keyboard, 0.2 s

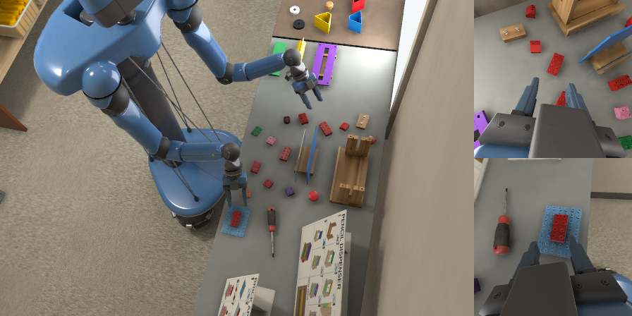R -214 1712 650, 3 73 -68, -100 0 -4, 53. L 124 1663 1075, 38 78 -50, -79 0 -61, 50. Base. Camera 1779, -11 89 44, 99 13 0

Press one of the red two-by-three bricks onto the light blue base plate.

R> d7 r2 w24 q8 z12
